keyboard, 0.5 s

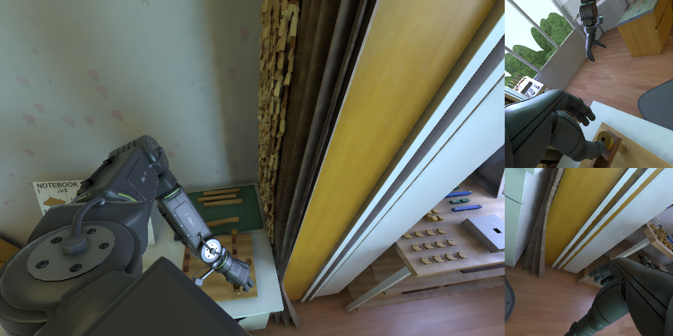R 311 862 -93, -3 100 -9, 31 10 94, 81, tips 13 -10 103, 18 89 104, 3 90 105, -11 90 102, -24 88 86. L -45 733 198, 0 100 0, -94 0 33, 32, tips 12 -17 105, 20 -61 105, 5 -61 105, -8 -34 56, -18 -33 50. Base. Head 35 45. Camera 1597, 0 70 71, 100 0 0

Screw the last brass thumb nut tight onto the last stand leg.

L> a7 w2 q18
